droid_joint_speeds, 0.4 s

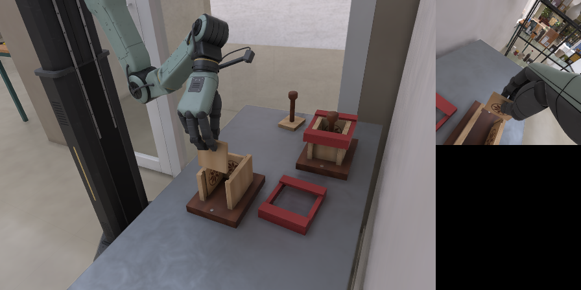R joints 12 15 114 -38 -111 61, 544 -212 225, 10 -1 -100, -1 -100 1, 5, tips 20 44 149, 31 67 150, 9 67 150, -13 52 67. Torso joints 752. Base. Camera 878 -772 635, -41 73 -54, 89 44 -9

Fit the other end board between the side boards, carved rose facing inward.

[-0.03, 0.01, -0.07, -0.02, 0.01, 0.07, 1.00, 0.000, 0.000, 0.000, 0.000, 0.000, 0.000, 0.000, 0.000, 0.000, 0.000, 0.000, 0.000, 0.000, 0.000, 0.000, 0.000]
